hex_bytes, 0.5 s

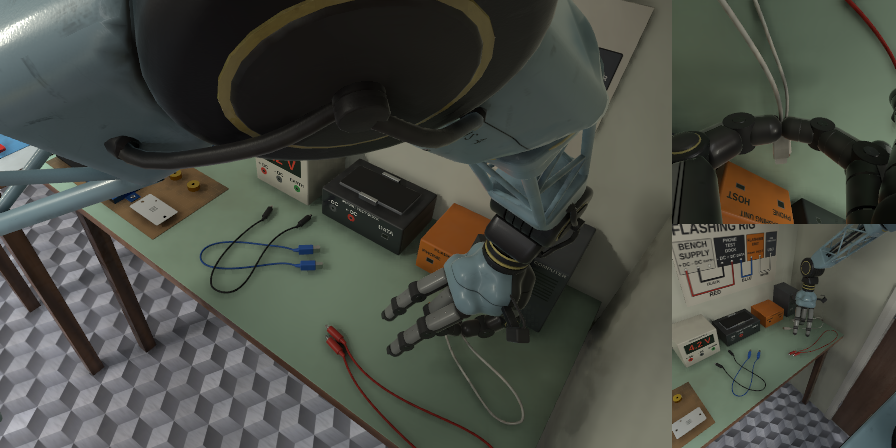R 206 626 416, -13 99 2, -99 -13 -8, 0, tips 0 -14 158, 30 104 172, 0 7 161, -30 103 172. Camera 676, 2 69 72, 100 -3 0

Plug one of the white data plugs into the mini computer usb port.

82B5B17FC8726BDF8FFFF80082A7E88007BE8248007BF7CE8007B9823
